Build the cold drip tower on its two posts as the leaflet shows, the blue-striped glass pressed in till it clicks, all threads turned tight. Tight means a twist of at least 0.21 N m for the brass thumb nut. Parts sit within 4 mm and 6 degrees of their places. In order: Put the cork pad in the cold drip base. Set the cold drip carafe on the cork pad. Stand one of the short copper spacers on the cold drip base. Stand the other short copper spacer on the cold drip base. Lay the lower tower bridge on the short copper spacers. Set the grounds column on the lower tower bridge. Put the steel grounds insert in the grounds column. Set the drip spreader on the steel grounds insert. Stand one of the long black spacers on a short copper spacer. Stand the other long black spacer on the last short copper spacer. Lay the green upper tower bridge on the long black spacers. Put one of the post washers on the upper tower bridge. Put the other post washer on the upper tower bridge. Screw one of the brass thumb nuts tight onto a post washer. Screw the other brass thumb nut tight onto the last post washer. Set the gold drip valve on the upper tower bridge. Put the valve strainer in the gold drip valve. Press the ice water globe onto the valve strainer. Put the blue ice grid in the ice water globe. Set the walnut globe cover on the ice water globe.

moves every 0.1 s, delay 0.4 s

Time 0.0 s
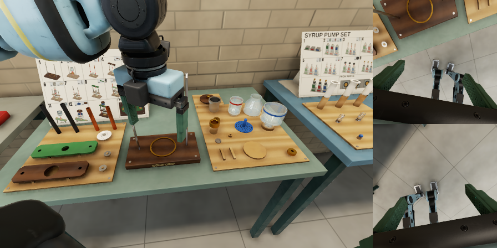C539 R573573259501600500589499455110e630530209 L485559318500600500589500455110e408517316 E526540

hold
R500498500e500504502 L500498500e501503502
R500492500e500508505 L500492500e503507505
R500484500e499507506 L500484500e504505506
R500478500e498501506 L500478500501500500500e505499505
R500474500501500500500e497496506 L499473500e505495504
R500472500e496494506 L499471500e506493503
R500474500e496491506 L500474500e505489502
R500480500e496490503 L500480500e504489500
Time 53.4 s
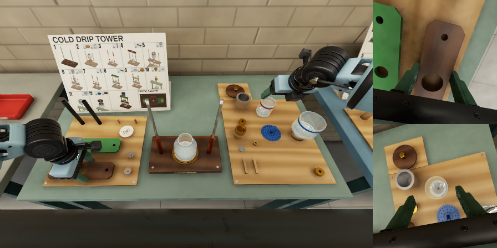C555 R581610359500590544600500500076e627545275 L418639300499600500499500400057e364544261 E500555

L519456498
L526455498e506484510
L532458498e509481517
L535461498e515481523
L536462496e517481524
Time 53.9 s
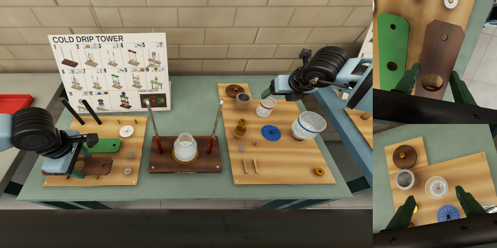C555 R581610359500590545600500500076e627545275 L423624300499600501500501400057e363540259 E500555

L538462496
L538464497
L539464498
L540465498
L540466498e532475523
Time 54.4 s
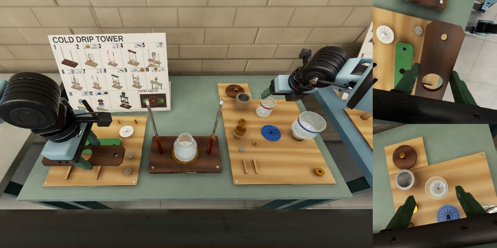C555 R581610359500590544600500500076e627545275 L442601298499600500500500400057e371529271 E500555

L541466500e534474521
L542467502e535476519
R500502500 L542469504e538478517
R500508502 L543471508e540481516
R501516504499500500500 L544473513e541483514
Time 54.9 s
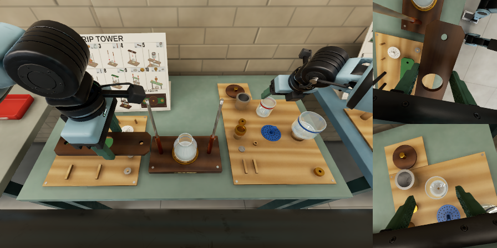C555 R581610360500590545600500500076e627545275 L464582297499600500500500400057e388517284 E500555

R502522505 L544477519
R501523506 L542480523
R501519507 L539483528
R500516507 L535487530
R499514506 L526492526
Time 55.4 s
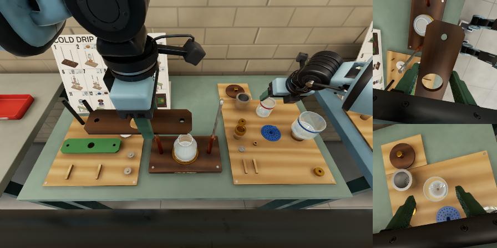C555 R582618361500590543600500500076e625548277 L490566304499600500500500400057e411507293 E500555

R500512505 L517496519e519499502
R500506503 L507498510
hold
L499500500
hold
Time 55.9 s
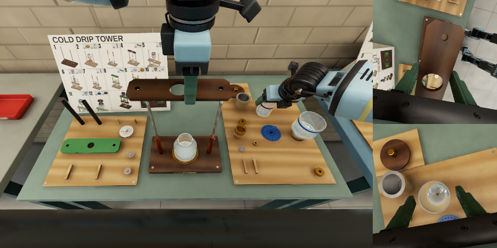C555 R582625364500590544600500500076e622552279 L504561316499600500500500400057e429506297 E500555

hold
L500502500
L500504499
L500506499
L501506500
L501505500499499500500
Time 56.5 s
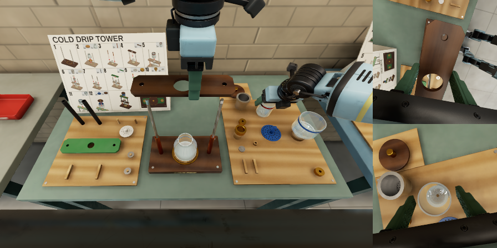C555 R582626365500590544600500500076e622552280 L505561317499600500500500400057e430506297 E500555

L501505500
L500505499
L500505499
L500505500
L500505500
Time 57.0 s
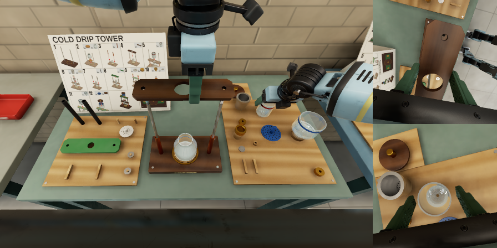C555 R582626365500590544600500500076e622552280 L505563317499600499500499400057e430508298 E500555

L501505500
L501505500
L500505499
L500506499
L500506500
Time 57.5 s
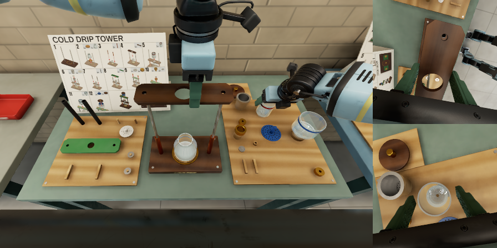C555 R582626365500590544600500500076e622552280 L505566316499600499500499400057e430509298 E500555

L500505500
L500505500
L500505500
L500505500
L500505500
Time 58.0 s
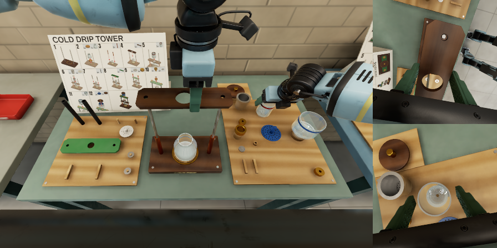C555 R582626365500590544600500500076e622552280 L506569316499600499500499400057e430511299 E500555

L500506500
L500505500
L500503500
hold
hold
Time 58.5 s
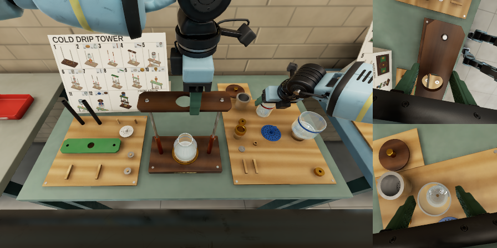C555 R582626365500590544600500500076e622552280 L506572316499600499500499400057e430512299 E500555

hold
L500506500
L500518500
L500531500
L500540500
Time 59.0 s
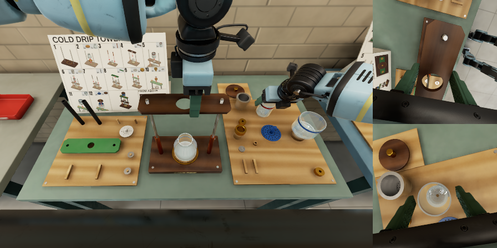C555 R582626365500590544600500500076e622552280 L506574316499600499500499400057e430513299 E500555

L500545500
L500547500
L500544500
L500539500
L500530500
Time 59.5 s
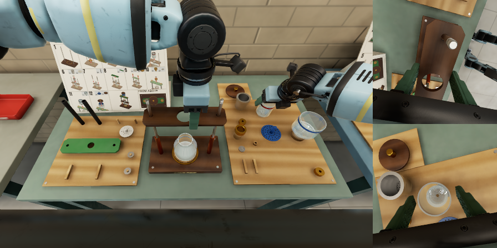C555 R582626365500590544600500500076e622552280 L506591316499600499500499400057e430523302 E500555

L500519500
L500509500
hold
L500501500
hold
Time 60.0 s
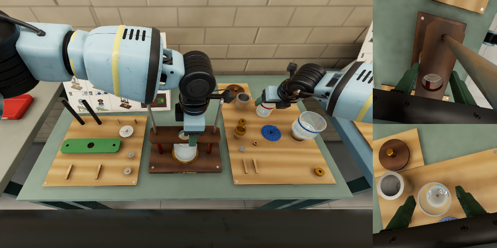C555 R582626365500590544600500500076e622552280 L506610316499600499500499400057e432534304 E500555

hold
R500501500500500499460 L500501500500500500516
R500500500500500499460
R500500500500500500460
R500500500500500500460
R500500500500500500490
R500500500500500500490
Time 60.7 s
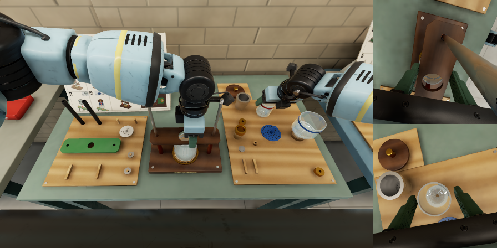C555 R582626365501590544600499500056e622552280 L506611316499600500500500400071e432534304 E500555

R499493500500500500490 L500494499
R498481499 L500483498500499500500
R491468496 L496475490501494500500e492480497
R480460491 L491476475503486499500
R470458487 L485481464505480499500
R464462484 L477488461505478499500
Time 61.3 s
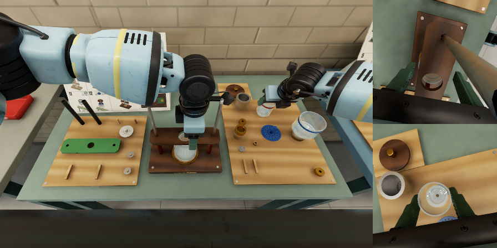C555 R582622364501590544600499500055e622551279 L506607316499600500501500400073e431533304 E500555

R460466484 L470494466504478499500
R458469484 L464501472504478498500e471489491
R457472484e484486515 L460507482504478498500
R455474484 L456512492504478498500
R454476484 L456516504505479497500
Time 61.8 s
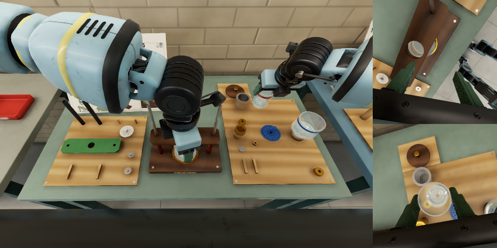C555 R565602358501590544600499500055e621543282 L495599299500600508535507407073e420523301 E500555

R453479482 L458519513505479497500
R453481482 L461519521504478496500
R452483481 L464518528504478496500
R452486480 L467517532505479496500e471513483
R452488478 L469516535505479496500e477511485
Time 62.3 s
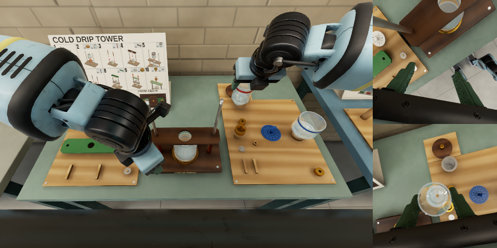C555 R541588348501590544600499500055e610536291 L472606297500599517570512430073e399525293 E500555

R453492475 L472515537505479495500e482512487
R455498472500499499500 L473515538505479494500e484512488
R461506468 L474514539505480494500
R469516465 L476514538505480494500
R480520469 L480511533505483495500
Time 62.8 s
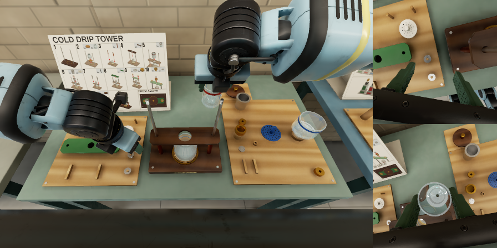C555 R514581337501590544600499500055e590532300 L455615315500597525593509465073e384533285 E500555

R490518476 L486508524504488496500
R496512485 L492504514502493497500
L497502505
R500501499
hold
